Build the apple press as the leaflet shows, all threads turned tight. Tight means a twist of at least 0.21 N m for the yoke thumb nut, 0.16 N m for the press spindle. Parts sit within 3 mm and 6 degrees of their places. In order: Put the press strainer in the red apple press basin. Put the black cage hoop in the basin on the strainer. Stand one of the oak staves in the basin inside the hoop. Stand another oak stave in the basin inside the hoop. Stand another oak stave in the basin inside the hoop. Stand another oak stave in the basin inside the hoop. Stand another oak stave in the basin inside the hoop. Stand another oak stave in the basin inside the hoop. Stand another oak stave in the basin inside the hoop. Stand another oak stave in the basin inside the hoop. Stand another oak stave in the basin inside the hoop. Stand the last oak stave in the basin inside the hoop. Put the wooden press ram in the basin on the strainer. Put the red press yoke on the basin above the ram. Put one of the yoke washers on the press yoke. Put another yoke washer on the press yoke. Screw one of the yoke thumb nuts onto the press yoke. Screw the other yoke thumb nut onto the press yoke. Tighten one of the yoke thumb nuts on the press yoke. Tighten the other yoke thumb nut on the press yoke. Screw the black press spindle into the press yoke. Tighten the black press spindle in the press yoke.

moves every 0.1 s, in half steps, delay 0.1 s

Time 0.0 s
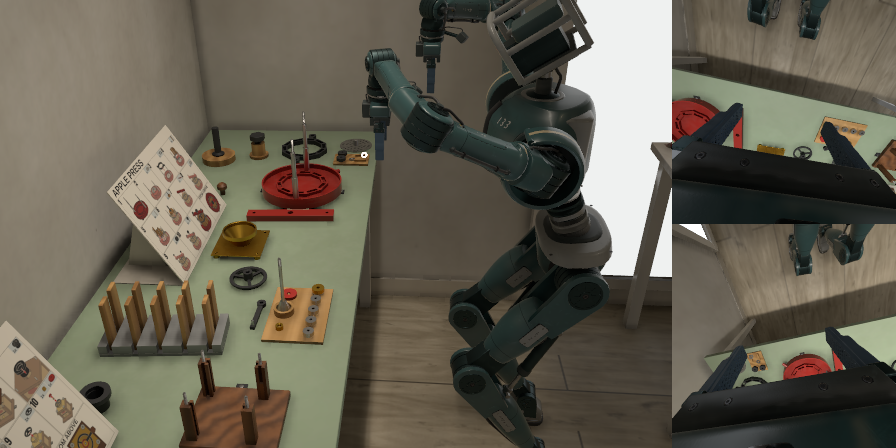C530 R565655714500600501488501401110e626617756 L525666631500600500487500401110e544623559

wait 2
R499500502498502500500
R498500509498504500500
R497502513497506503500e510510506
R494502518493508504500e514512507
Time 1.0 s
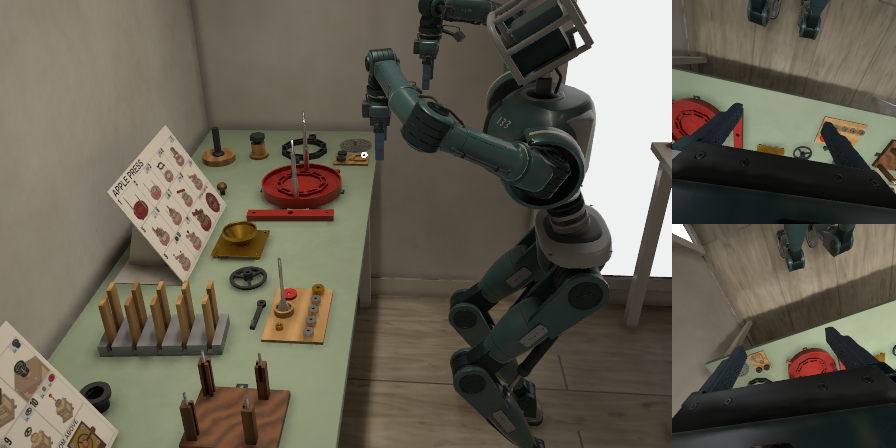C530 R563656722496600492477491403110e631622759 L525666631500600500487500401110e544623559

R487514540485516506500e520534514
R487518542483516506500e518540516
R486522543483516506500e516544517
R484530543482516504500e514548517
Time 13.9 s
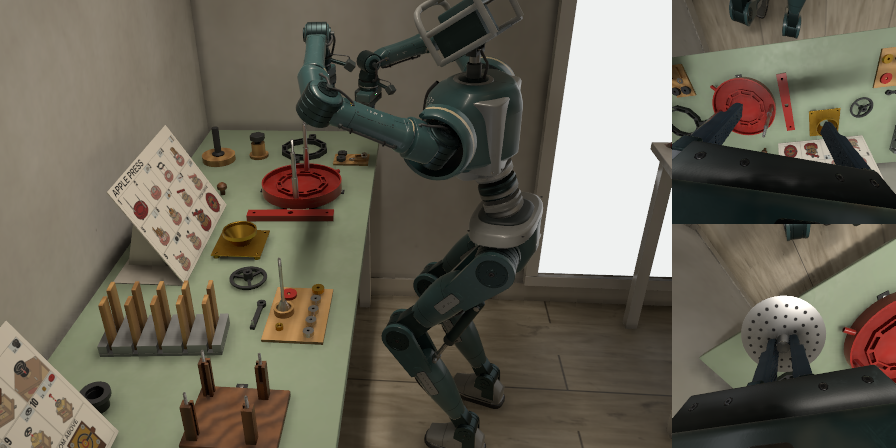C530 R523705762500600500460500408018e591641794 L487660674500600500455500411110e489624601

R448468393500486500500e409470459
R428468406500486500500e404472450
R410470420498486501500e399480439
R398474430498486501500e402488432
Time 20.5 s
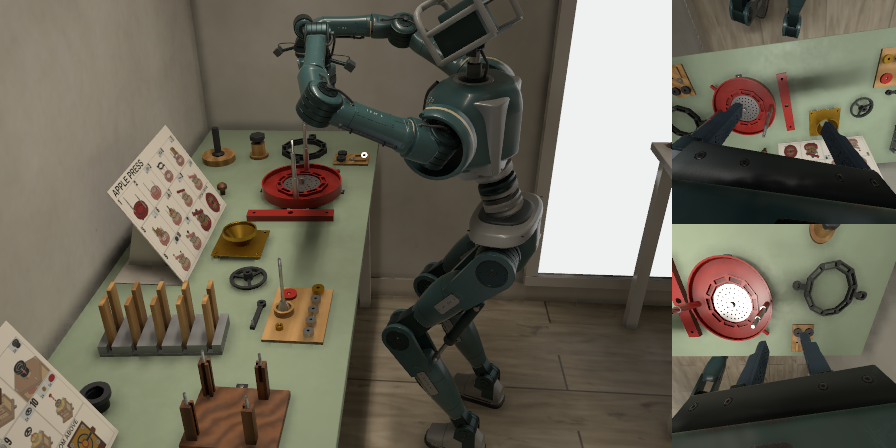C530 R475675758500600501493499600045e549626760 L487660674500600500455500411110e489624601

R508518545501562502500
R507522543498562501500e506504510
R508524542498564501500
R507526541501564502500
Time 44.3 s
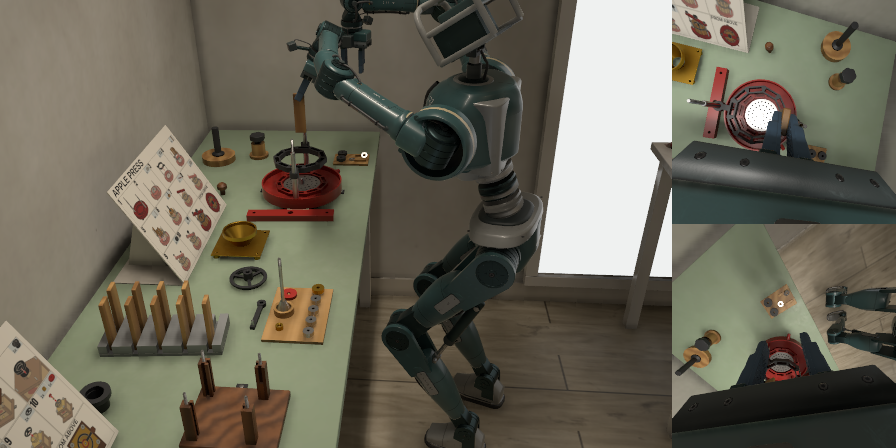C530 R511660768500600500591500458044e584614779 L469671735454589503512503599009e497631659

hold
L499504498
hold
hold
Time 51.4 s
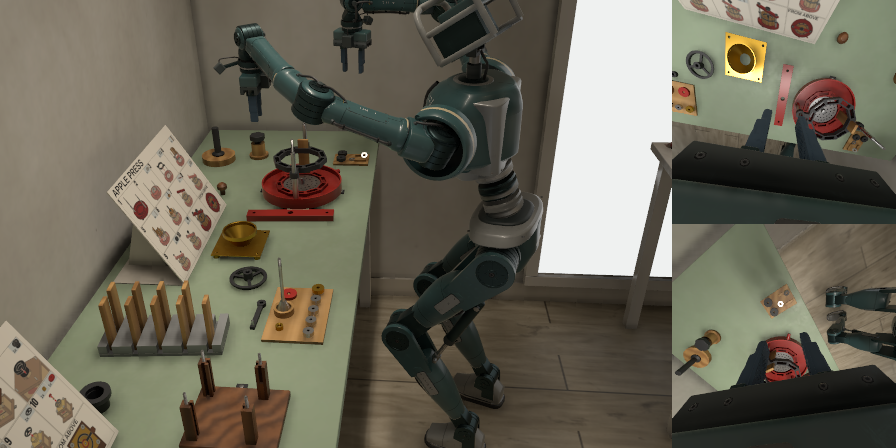C530 R511660768500600500591500458044e584614779 L443660676499600500512500599034e485629617

R500476500e500474500 L500476500e498474501
R500464500e500464500 L500464500e500462500
R500456500e500460500 L500456500e500458504
R500448500e499456498 L501448502e502454506
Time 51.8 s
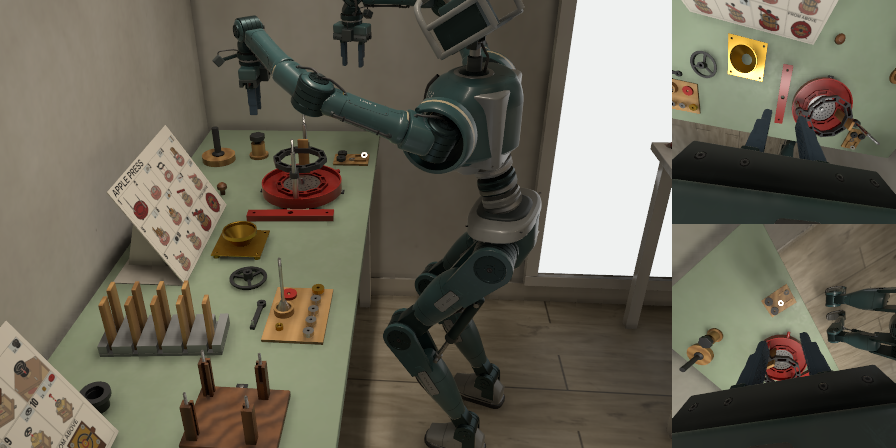C530 R511654768500600500591500458044e584609779 L443654676499600500512500599034e485624617

R500452500e499456498 L501454502e500456504
R500458500e500458500 L500458500e500458500
R500462500e500460500 L499460498e500460500
R500464500e500462500 L500462500e500462500
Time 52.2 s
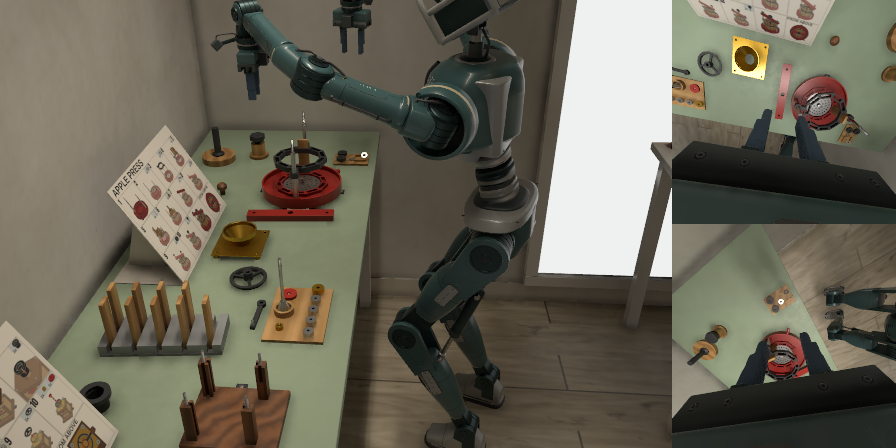C530 R511643768500600500591500458044e584598778 L443643676499600500512500599034e485613618

R500460500e500462500 L500462500e501462502
R500462500e500462500 L500462500e498462501
R500462500e500460500 L500460500e500460500
R500464500e501460502 L500464500e500462500
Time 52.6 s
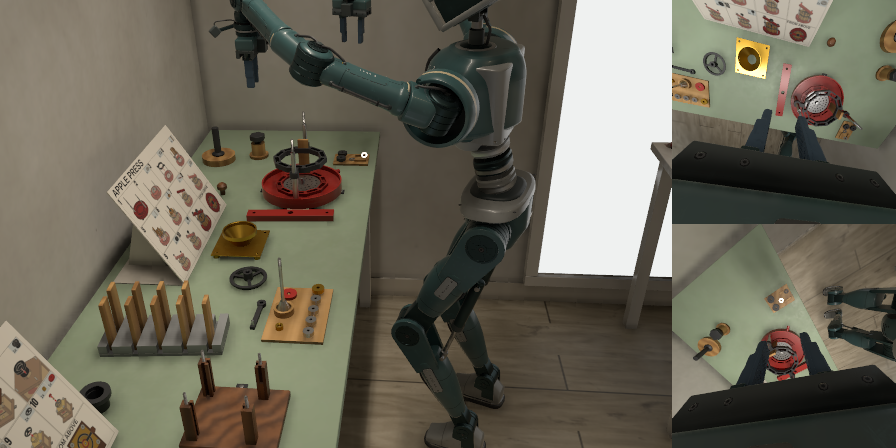C530 R511635768500600500591500458044e584591778 L443636676499600500512500599034e485606618

R500462500e500462500 L500464500e500462500
R500462500e498464501 L500464500e500464500
R500462500e498462501 L500462500e500462500
R500462500e500460500 L500460500e498460501
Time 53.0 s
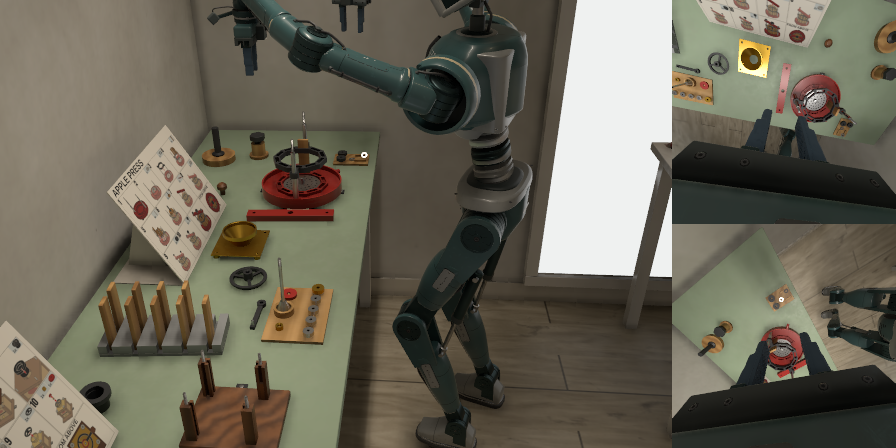C530 R511626768500600500591500458044e584581778 L443627676499600500512500599034e485596618

R500462500e500460500 L500460500e500460500
R500464500e501462502 L500466500e499462498
R500474500e500464504 L500474500e498466497
R500488500e499478503 L500486500e498480497
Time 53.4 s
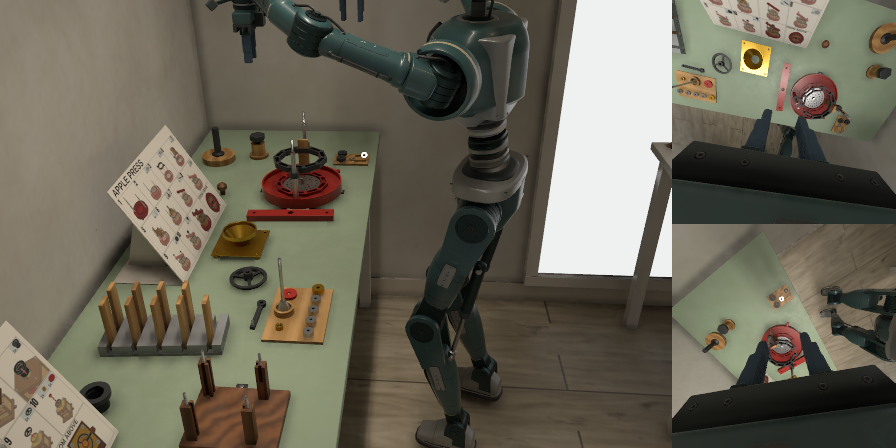C530 R511619768500600500591500458044e584575778 L443620676499600500512500599034e485590618

hold
hold
hold
R500496500 L500498500
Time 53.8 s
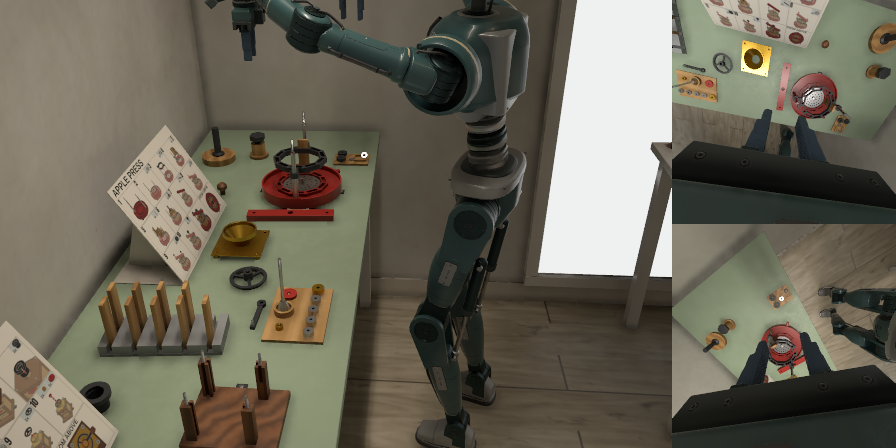C530 R511619768500600500591500458044e584572779 L443619676500600500512500599034e485587617

hold
B500501500
B500503501
B500506503
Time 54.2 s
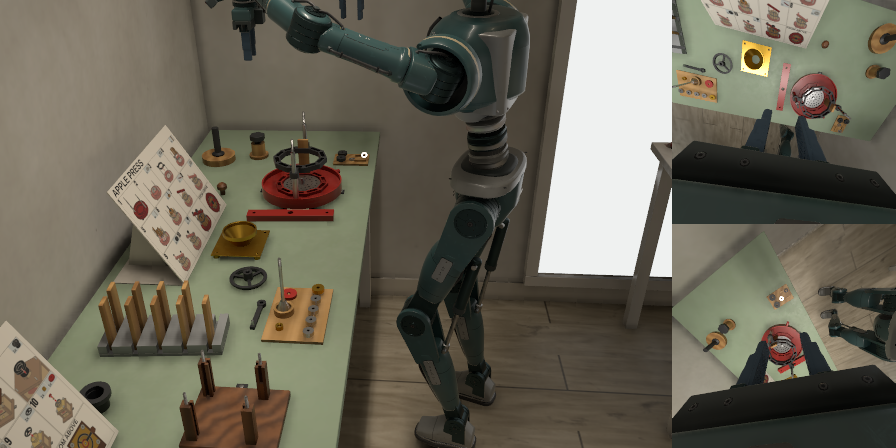C530 R511618768500600500591500458044e584572779 L443619676499600500512500599034e485587617

B501509504
B501512505
B502515506
B502518508
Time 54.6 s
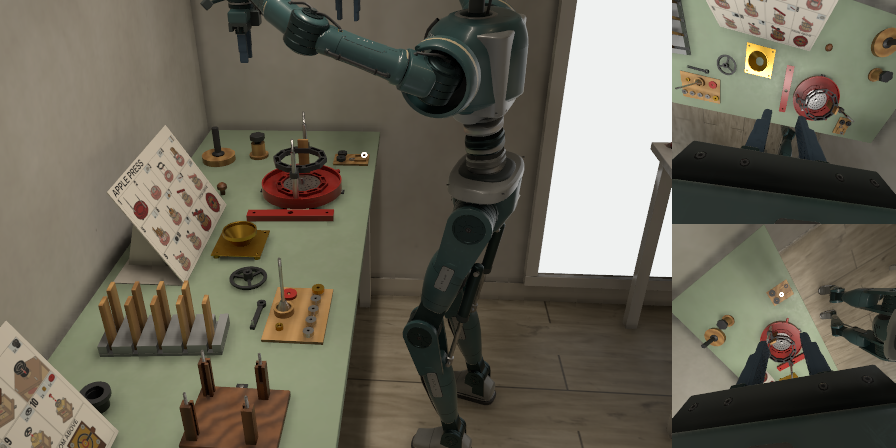C530 R507618763500600500591500459044e581572775 L441619670499600500511500599034e483587613

B503520509
B503523510
B503525510
B503528511
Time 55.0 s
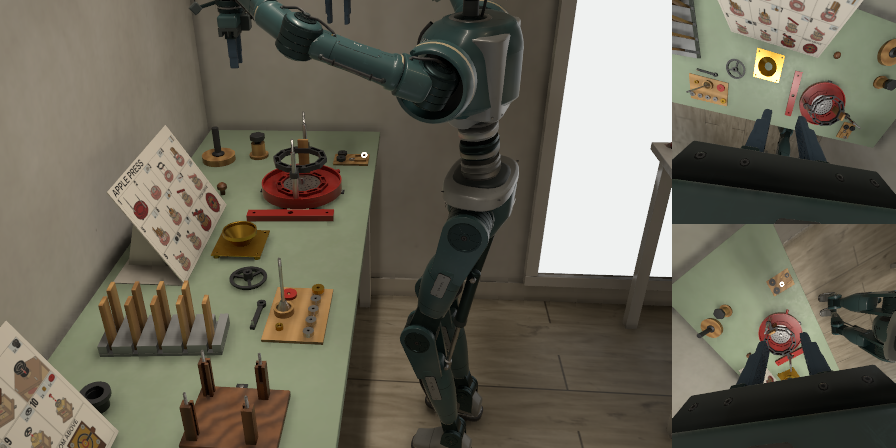C530 R498618751500600500593500462044e571572765 L435619657499600500508500600034e479587600

B503530512
B503532514
B503533515
B504535515
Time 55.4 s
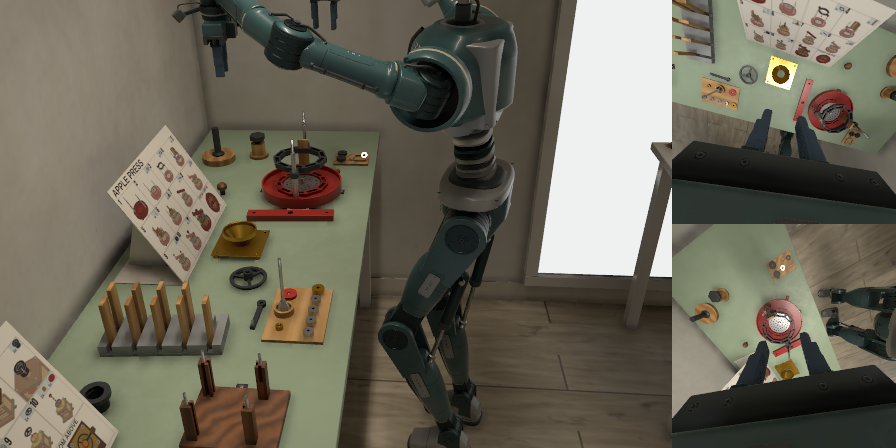C530 R488618736500600500594500466044e560572753 L428619638499600500504500600034e474587583

B504536515
B504538516
B504539516
B505540516
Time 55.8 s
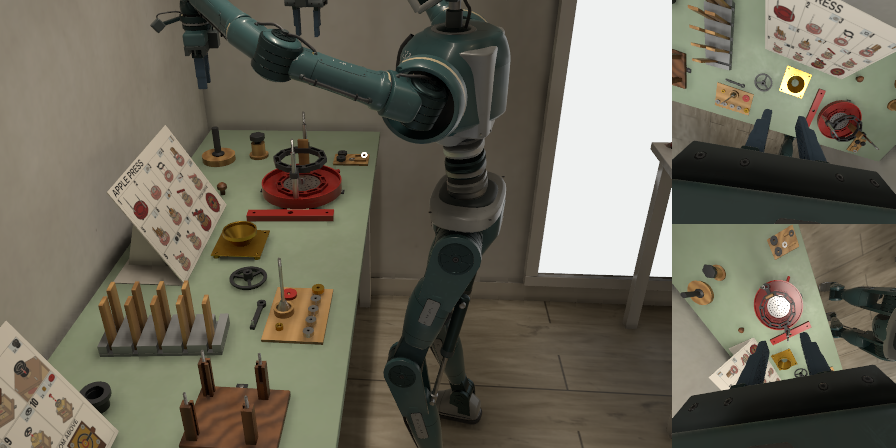C530 R477618719500600500595500470044e550572742 L422619620499600500499500600034e471587569

B505540517
B504540517
B504540517
B504540517
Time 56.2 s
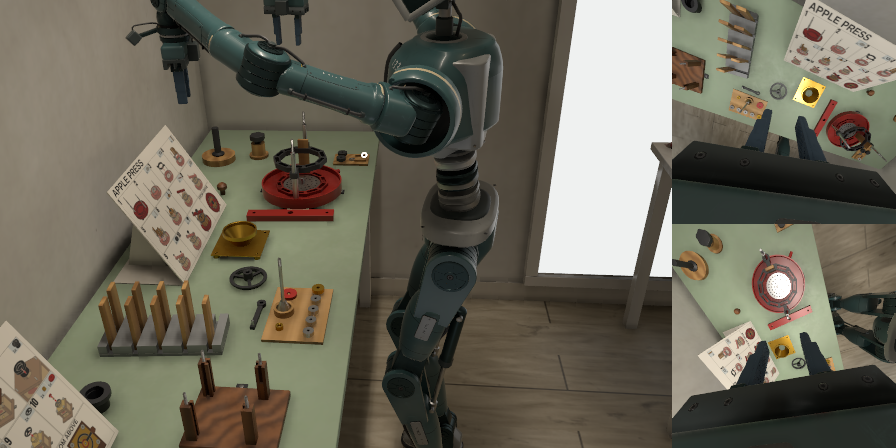C530 R464618696500600500597500475044e534572720 L414619593499600500494500600034e466587543

B504540517
B504539516
B504538516
B504537516
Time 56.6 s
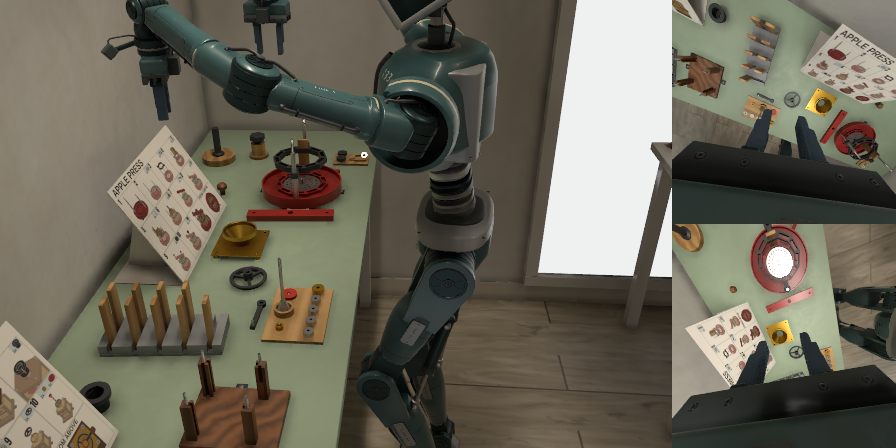C530 R453618675500600500598500480044e523572703 L409619570499600500489500599034e463587523

B504536515
B504534514
B504533514
B504531514
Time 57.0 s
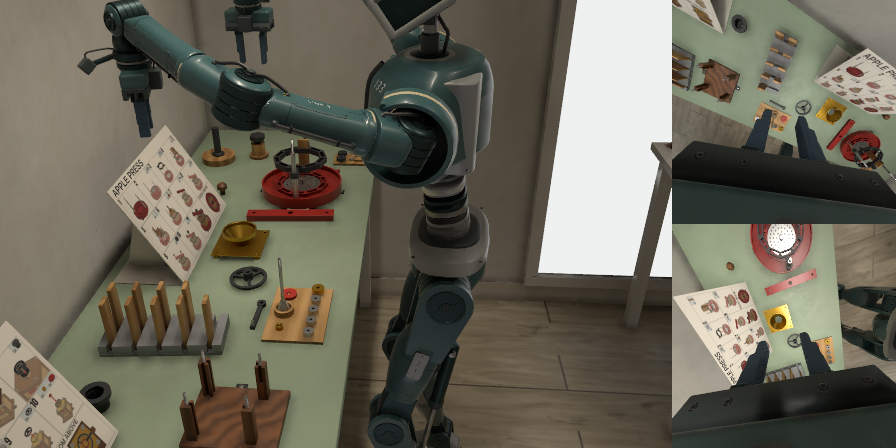C530 R446618658500600500599500484044e515572691 L405619552499600500485500599034e461587509

B503529512
B503527511
B503524510
B502522509
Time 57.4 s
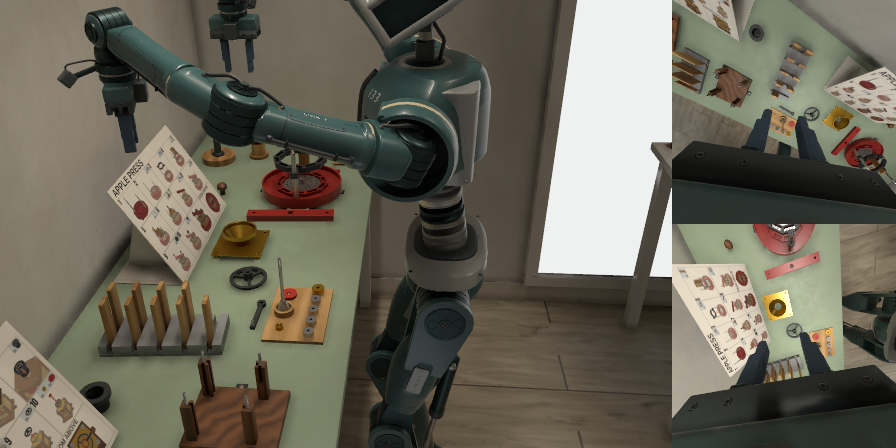C530 R440618643500600500599500488044e507572677 L403619535499600500481500598034e460587493

B502519508
B502517507
B502514506
B501511505
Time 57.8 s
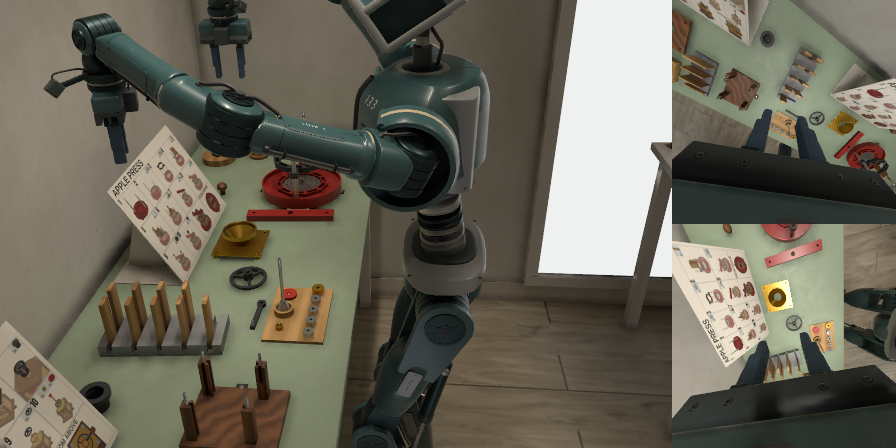C530 R436618632500600500599500490044e502572668 L402619523499600500479500598034e460587483

B501507504
B501504502
hold
hold
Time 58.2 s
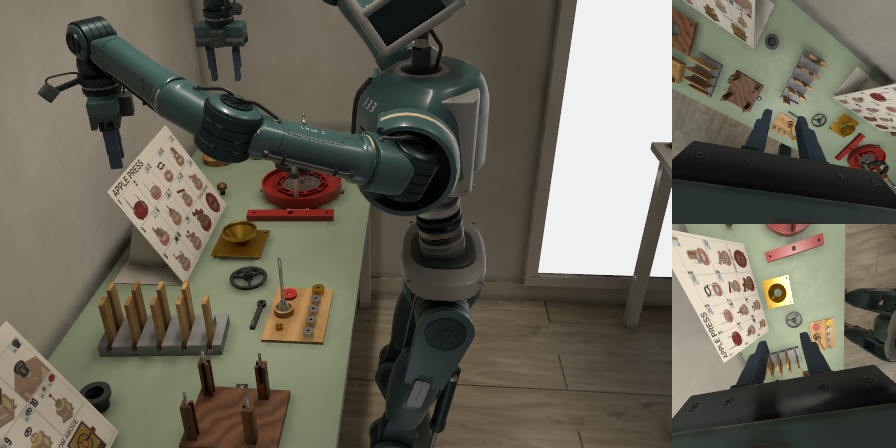C530 R434618629500600500600500491044e500572664 L401619519499600500478500598034e460587478

hold
hold
hold
hold
R493518479498500500490
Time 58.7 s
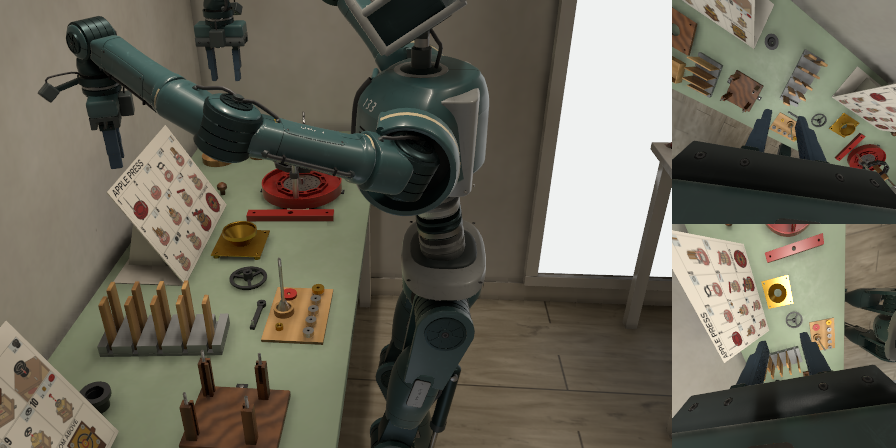C530 R434618629500600500600500491044e500572664 L401619520499600500478500598034e460587478

R488538458
R481556437496498501500
R478564423492498500500
R476570417490498500500
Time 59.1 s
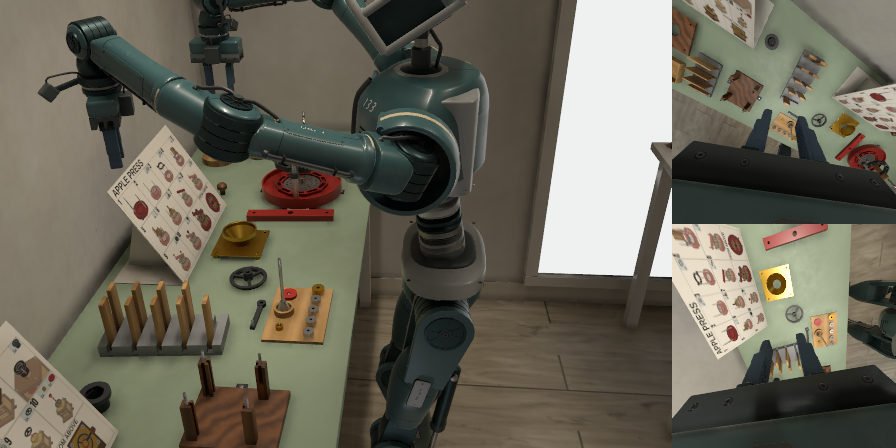C530 R432627619500600497600500491034e496573661 L401619520499600500478500598034e460587478

R476572415490498502500
R475574413490498502500
R477574413490498500500
R475574413490498500500
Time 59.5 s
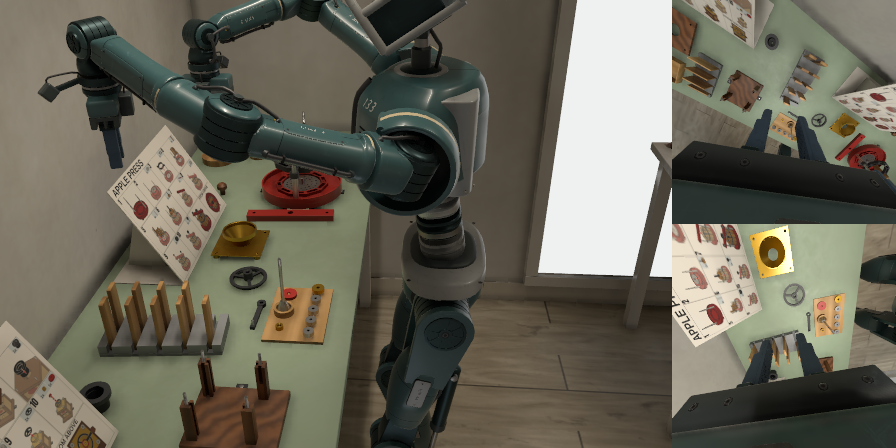C530 R426643600500600490600500493034e486578654 L401619520499600500478500598034e460587478

R475572413488496503500
R475572413488496503500e457536449
R476574415488498501500e458540444
R476574415488498501500
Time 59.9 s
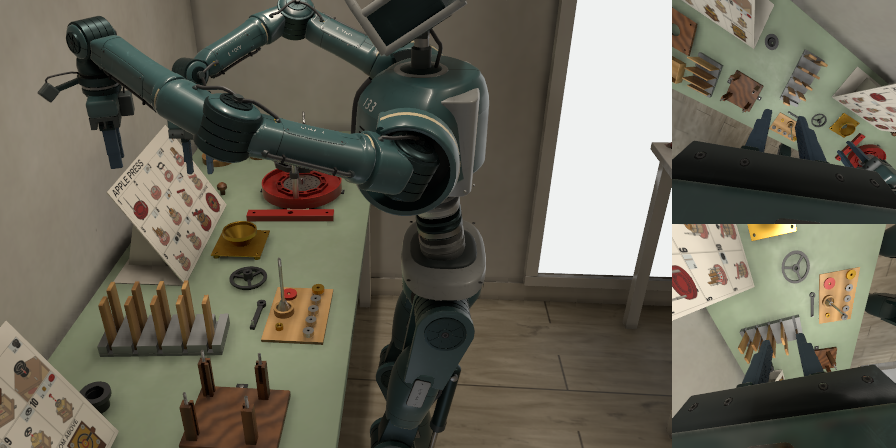C530 R421660579500598481600499495034e473588640 L401619520499600500478500598034e460587478

R478574415488498501500
R478574415490498502500
R476576417490498502500
R477578419490498502500
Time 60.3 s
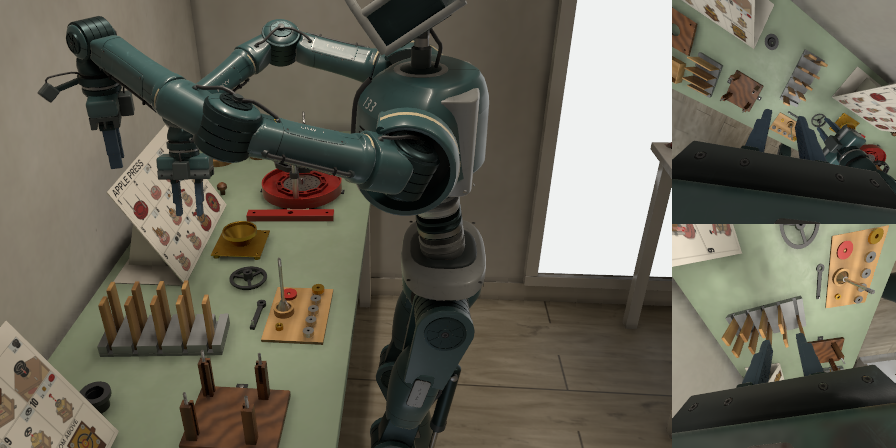C530 R417675563500597475600499496034e467597630 L401619520499600500478500598034e460587478

R478580423492498502500
R481578439494498501500
R485574456494498501500
R491562478
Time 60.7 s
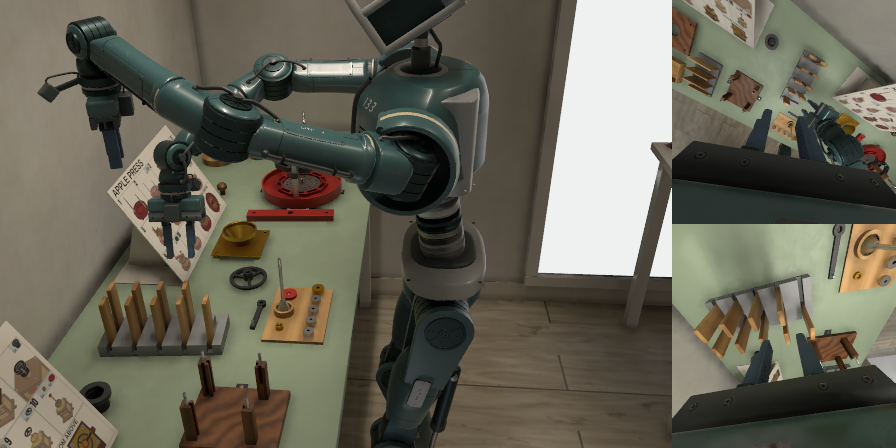C530 R413692548500595470600499497034e464613615 L401619519499600500478500598034e460587478

R497548495
R499526502
hold
hold
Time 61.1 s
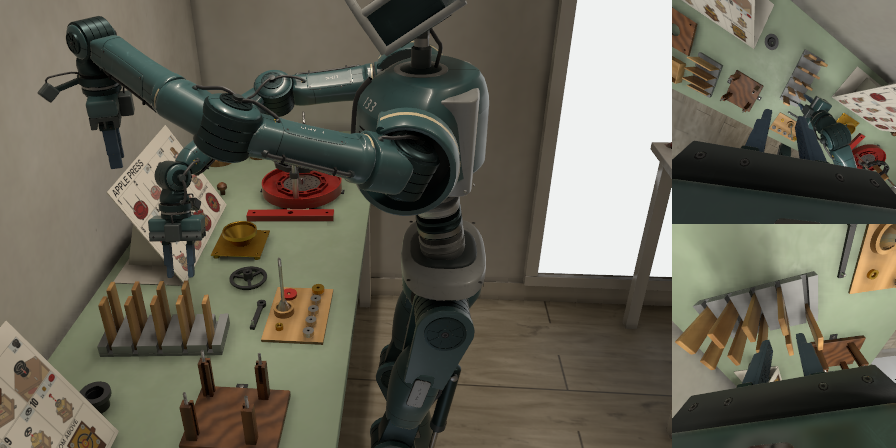C530 R412700547500595469600500498034e464621611 L401619520499600500478500598034e460587478

hold
hold
R503518497
R505536497498500499500
R505544497
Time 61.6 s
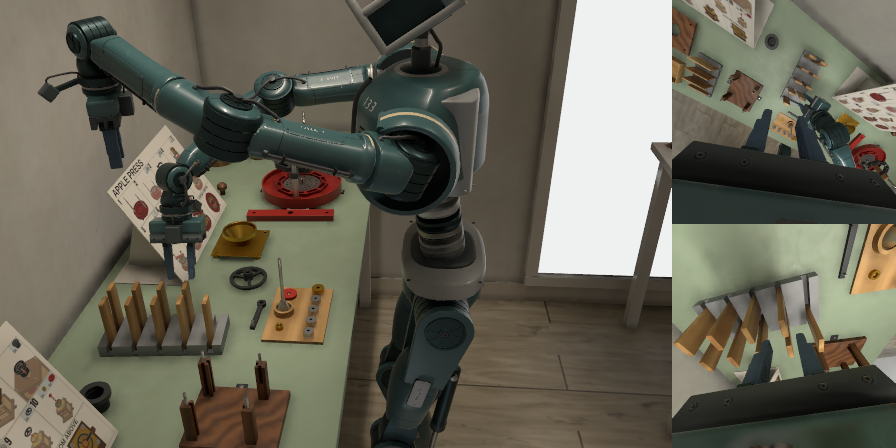C530 R413704546500595468600499498034e464623610 L401619520499600500478500598034e460587478

R501540498
R501532498
R502520500
R500510500
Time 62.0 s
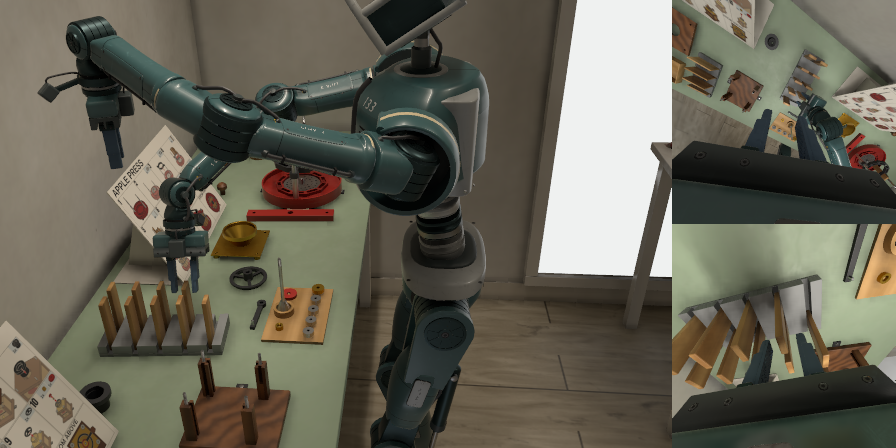C530 R413711546500595468600499498034e465628609 L401619520499600500478500598034e460587478

hold
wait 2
R500500500500500500466
hold
hold
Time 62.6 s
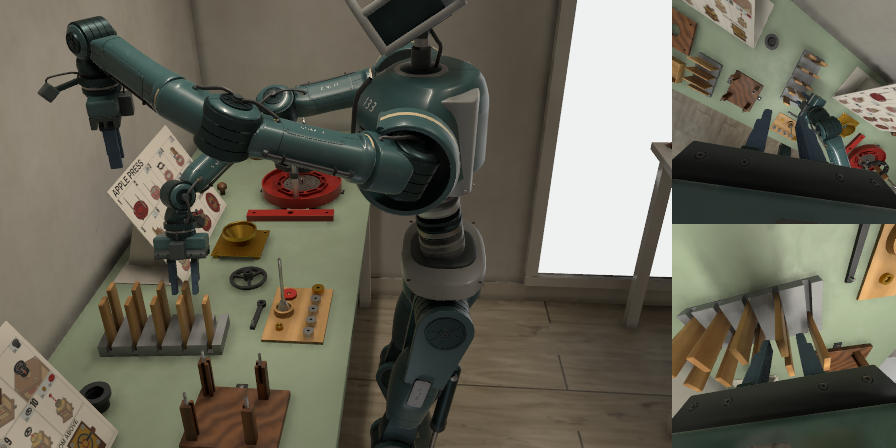C530 R413711546500595468600499498033e465629608 L401619520499600500478500598034e460587478

hold
hold
hold
R500482500
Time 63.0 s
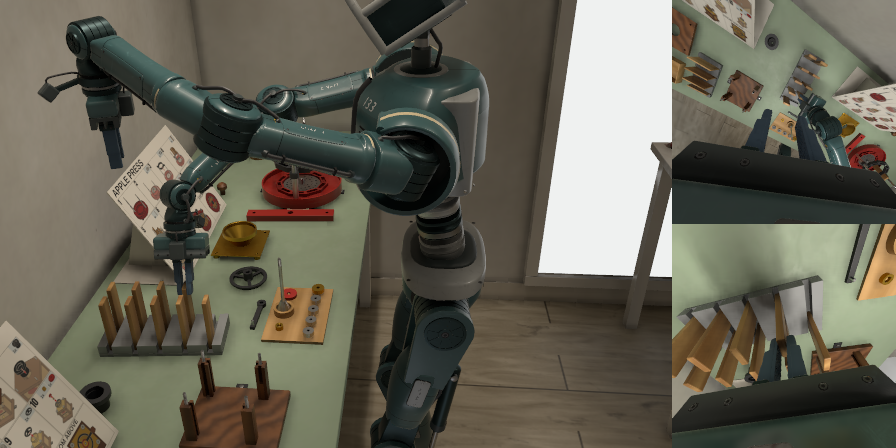C530 R413711546500595468600499498009e465629608 L401619520499600500478500598034e460587478

R500454502
R505432519500502500500
R512430553500508500500
R520440586500512500500
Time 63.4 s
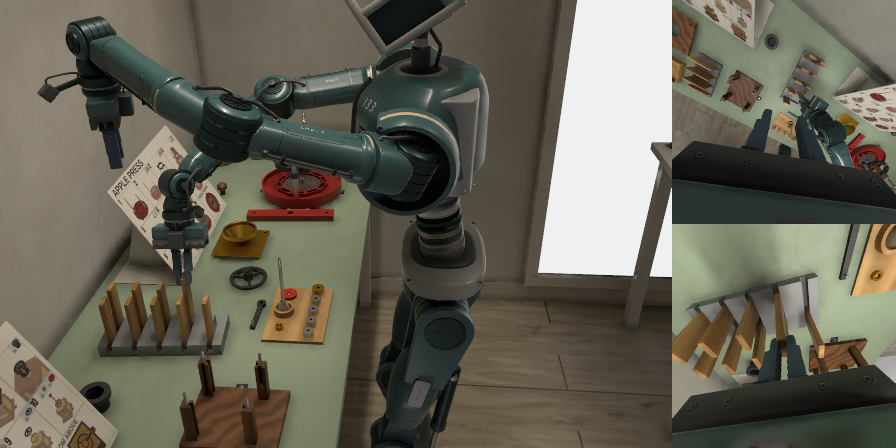C530 R413703547500595468600499497009e464622613 L401619519500600500478500598034e460587478

R525456607500514498500
R528468617500514498500
R529474621500516498500
R529478623501518498500
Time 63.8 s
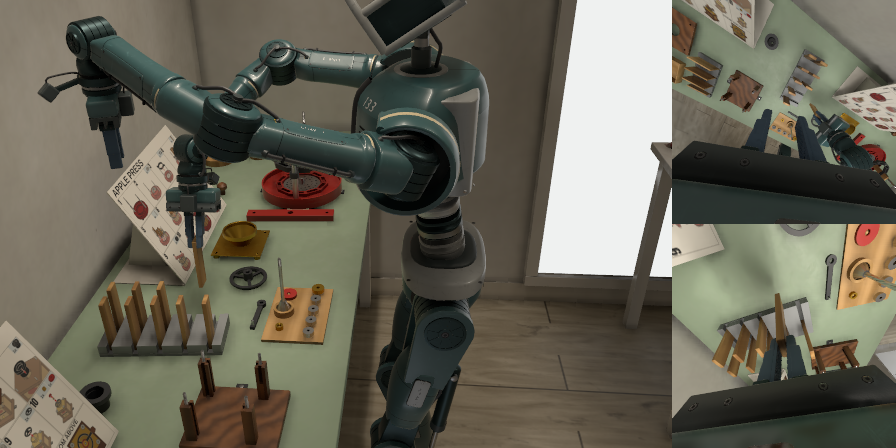C530 R418692568496595468599500487009e467608635 L401619520500600500478500598034e460587478

R529480623501518498500
R529482623500520500500
R529482623500520500500
R529482621500520498500
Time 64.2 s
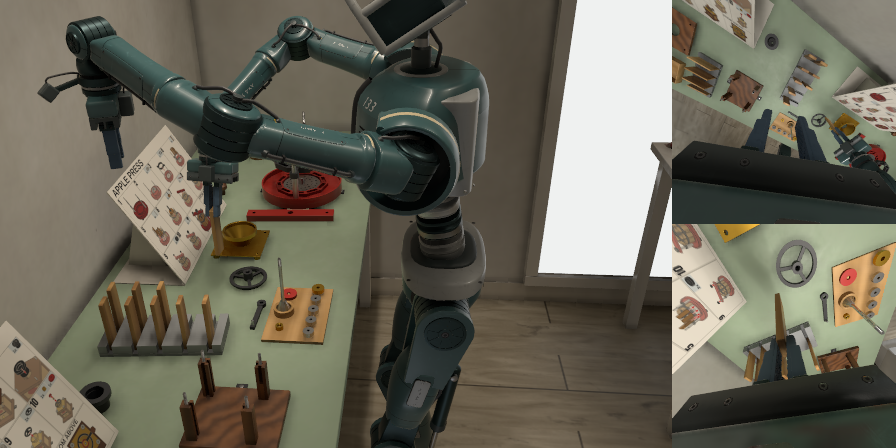C530 R424688594492595469596500474009e477601657 L401619520500600500478500598034e460587478

R529482621501522498500e575500581
R531484620501522498500e583518581
R528482619500522500500e587522574
R529482621500522500500e589520563
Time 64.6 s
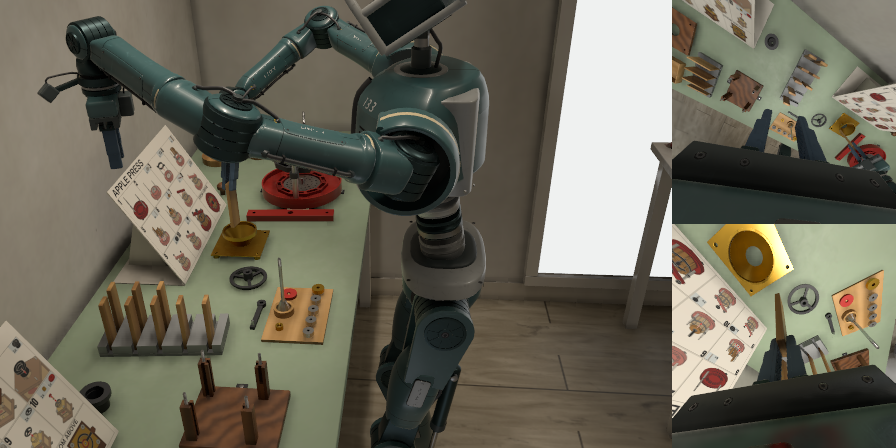C530 R431684620488595470591499459009e494601675 L401619520500600500478500598034e460587478

R528480619500522500500e587526553
R528482619500522498500e587526545
R529484623501524498500
R527482621502522500500
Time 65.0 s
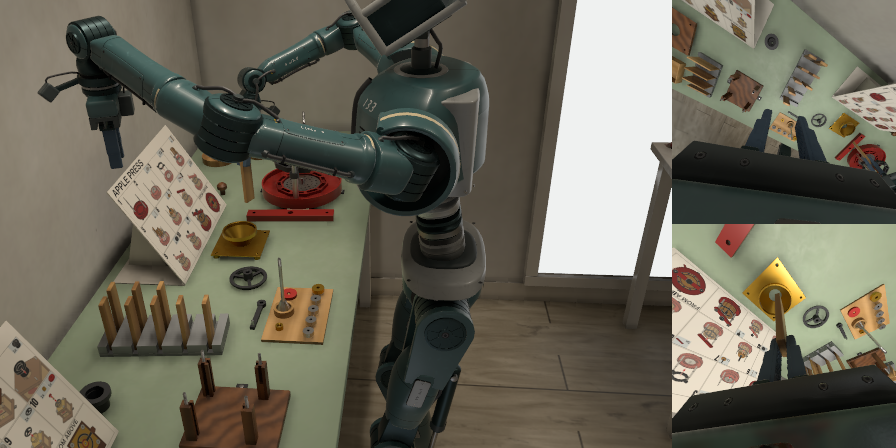C530 R437680646483595472583499444009e513606687 L401619520499600500478500598034e460587478

R527480621500522500500
R529482621500522500500
R529482621500522500500
R529482621500520500500
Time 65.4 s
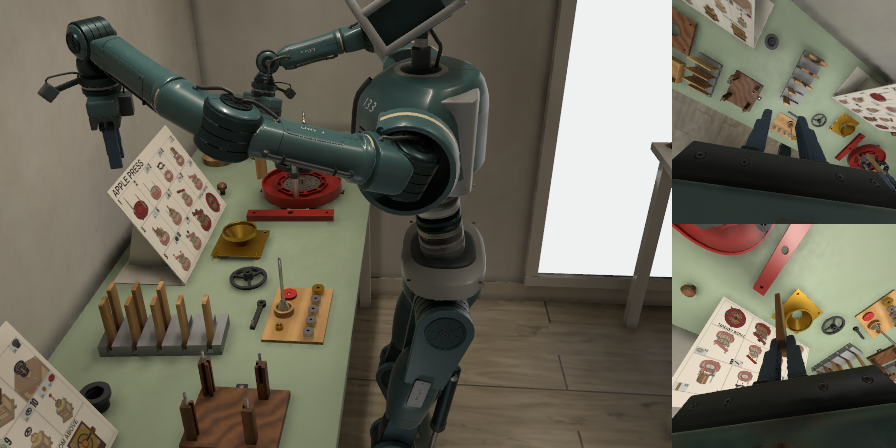C530 R443676672479595476572499431009e528610692 L401619520499600500478500598034e460587478

R527482621500520500500
R529484621501518498500
R529486621501518498500
R529490621502518500500
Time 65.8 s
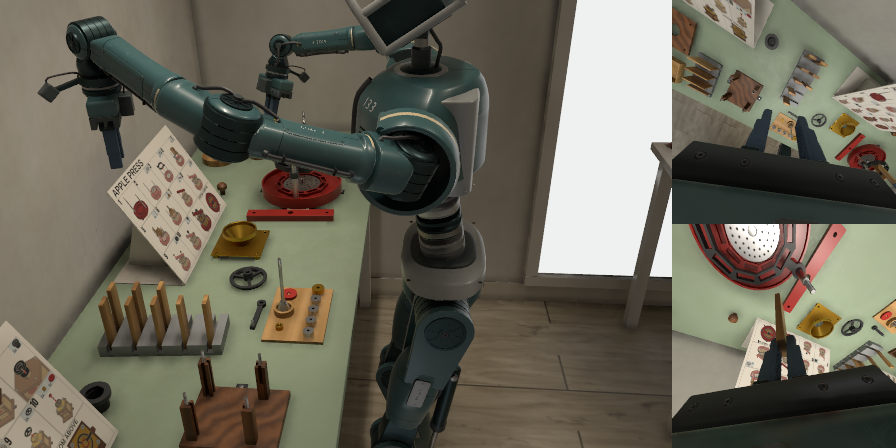C530 R449672699476595479562498421009e535613693 L401619520499600500478500598034e460587478

R529494621500516500500e485488495
R524504611500514500500
R518522594502510501500
R515542562502508500500
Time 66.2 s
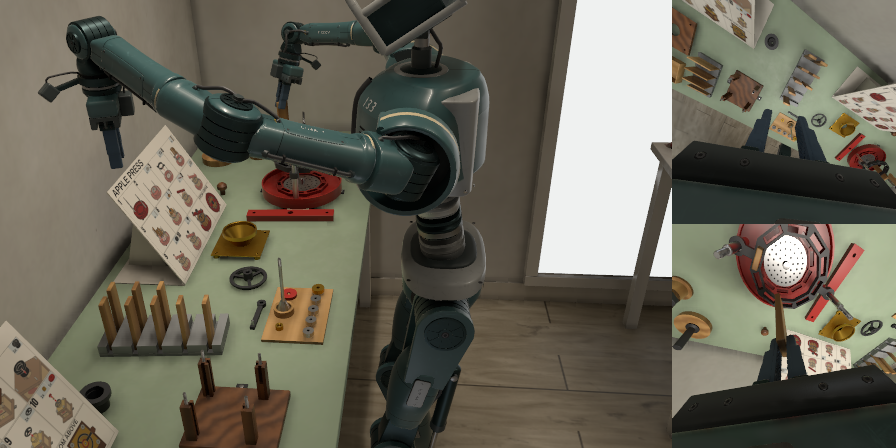C530 R456671724474595481552497414009e532612693 L401619520499600500478500598034e460587478

R506550527
R499540506
R498520499
R500504498
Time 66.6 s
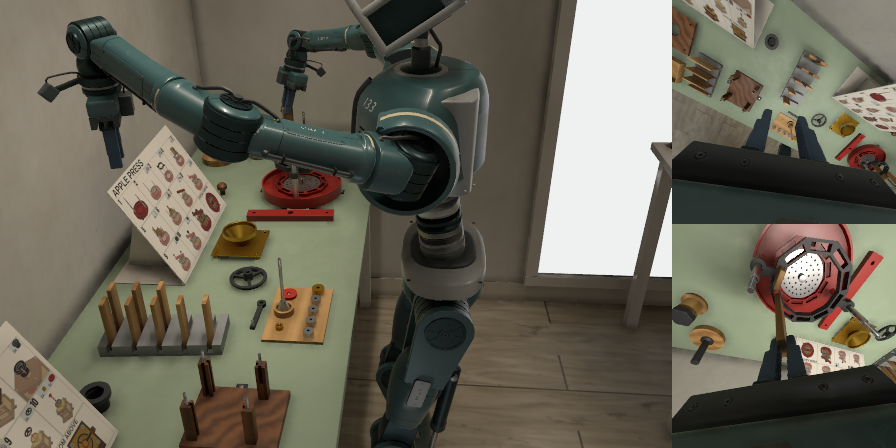C530 R458680732473595483549498413009e526614692 L401619520499600500478500598034e460587478

hold
hold
hold
R498506500502498501500
R499512502
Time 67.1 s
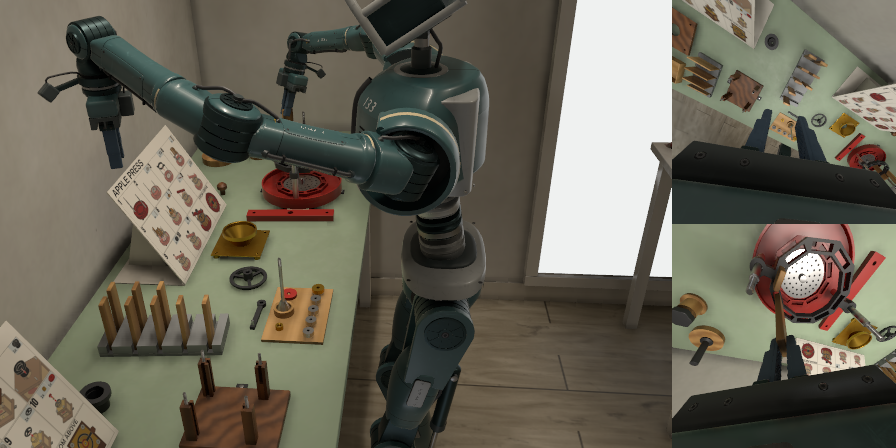C530 R458681732473595483549498413009e527614692 L401619520499600500478500598034e460587478

R500514502
R500512500
R500512500
R500510500
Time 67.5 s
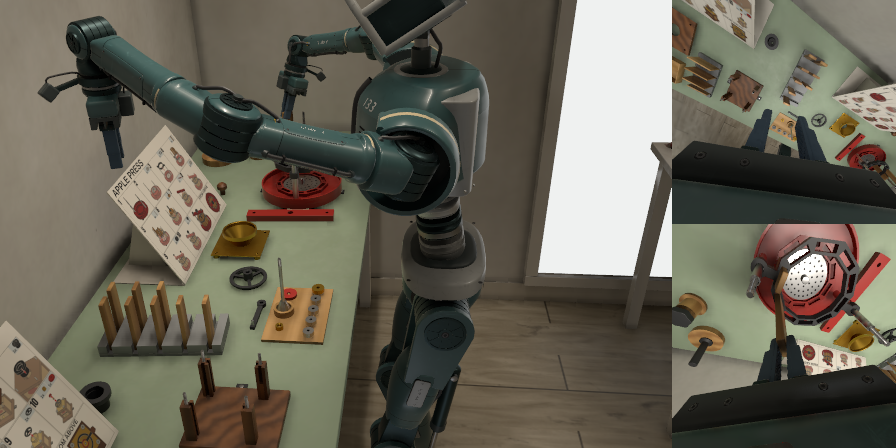C530 R458683732473595484549499413009e526615692 L401619520499600500478500598034e460587478

R500506500
hold
hold
hold
R500522500
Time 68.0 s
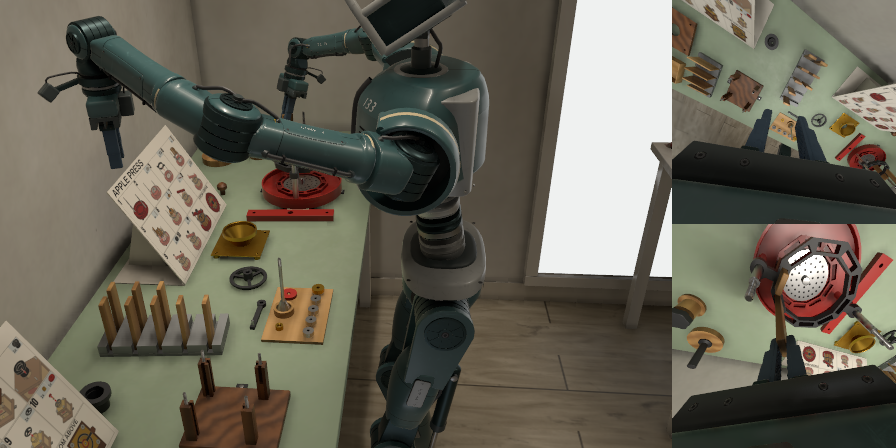C530 R458685732473595484549499413009e526615692 L401619520499600500478500598034e460587478

R500542500
R500552500502502500500
R500552498
R500552498
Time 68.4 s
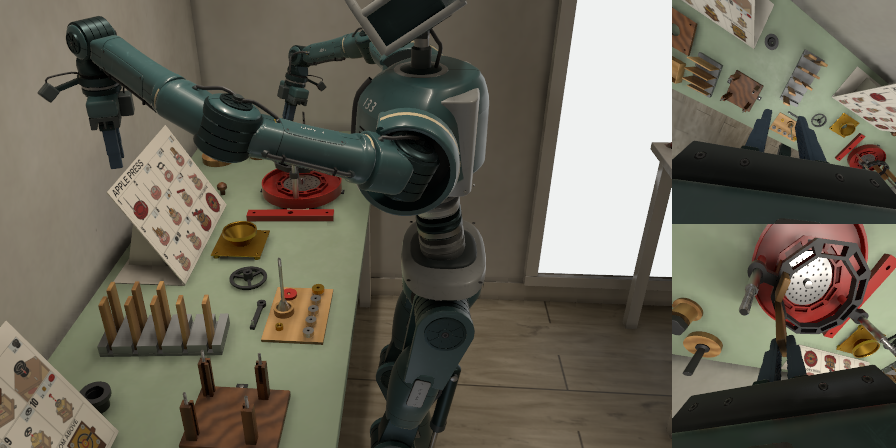C530 R458692733473595484549500413009e524617691 L401619520499600500478500598034e460587478

R500550500
R500540500
R500528500
R500520500
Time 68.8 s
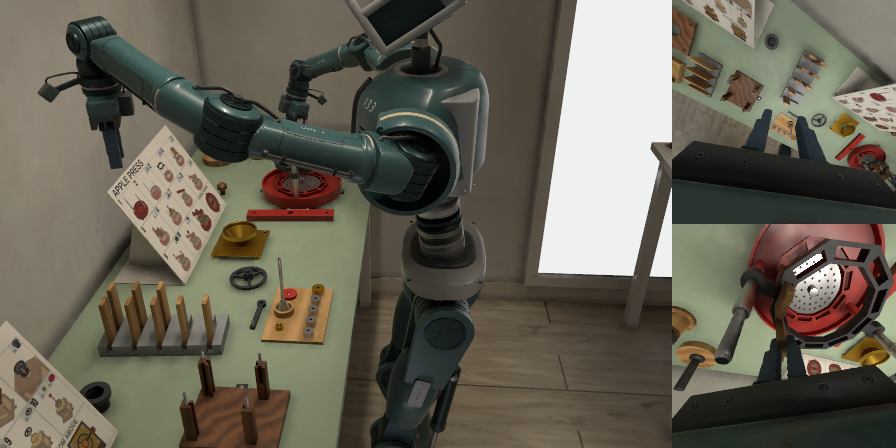C530 R458702732473595485549500413009e521622690 L401619520499600500478500598034e460587478

R500516500
R500516500
R500514500
R500508500
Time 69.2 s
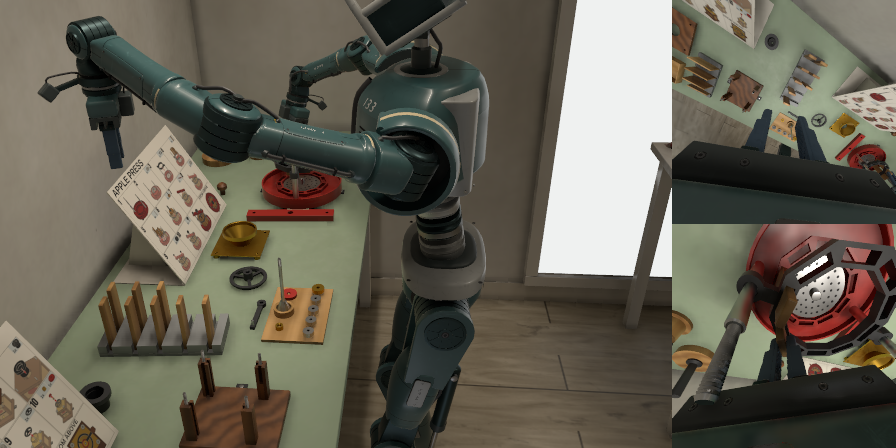C530 R458706732473595485549500413009e519624690 L401619520499600500478500598034e460587478

hold
hold
R502502500500500500525
hold
hold
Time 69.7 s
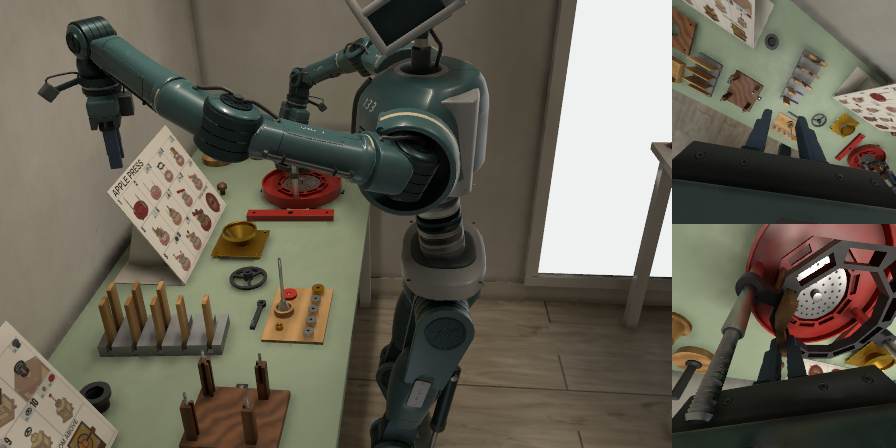C530 R458707732473595485548500413010e519624690 L401619520499600500478500598034e460587478

hold
hold
hold
R500484500
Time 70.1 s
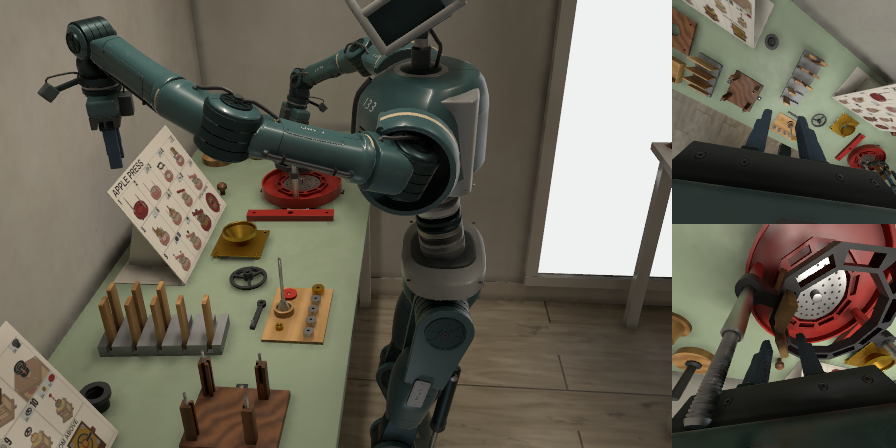C530 R458707732473595485548500413034e519625690 L401619520499600500478500598034e460587478

R500454500
R491438480500498500500
R474442440500492500500
R458458409500488500500
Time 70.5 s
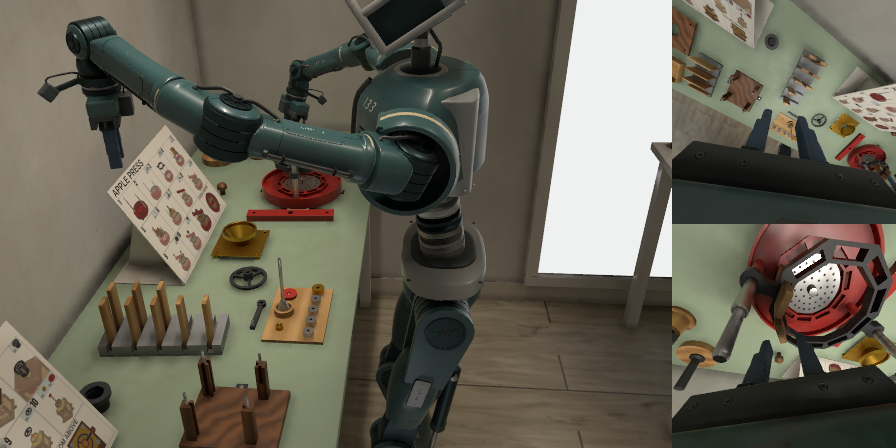C530 R456698729473595485550500413034e525618692 L401619520499600500478500598034e460587478

R452474394500488500500
R451486390500486500500
R450490386498484500500
R448492385498484500500
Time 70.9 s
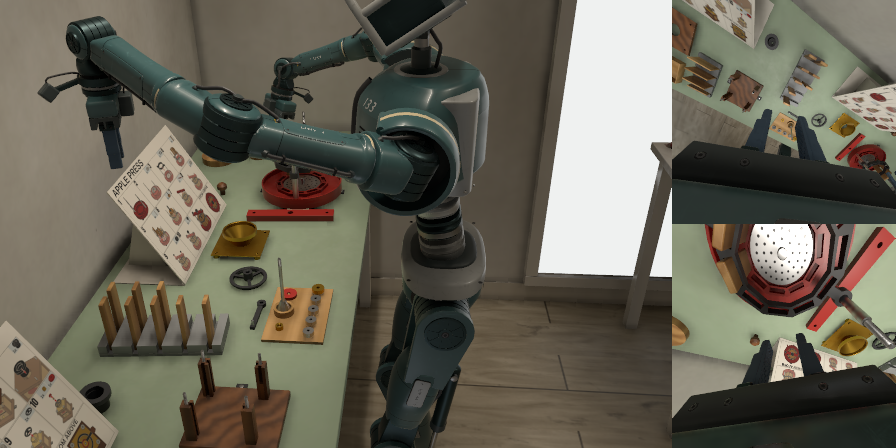C530 R447693710474595483557501418034e527616692 L401619520500600500478500598034e460587478

R448494387500482500500
R450496386500482500500
R452496386498482500500e449486483
R454498385498480500500e442484479
